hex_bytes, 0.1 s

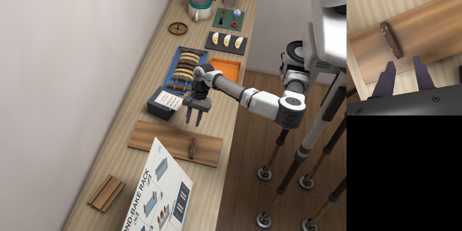R 103 1134 894, -15 92 -35, -92 0 38, 32. Base. Camera 2107, 1 77 63, 100 -2 0

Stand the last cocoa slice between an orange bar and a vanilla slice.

8BE7B28D285A7FA721B69800800800
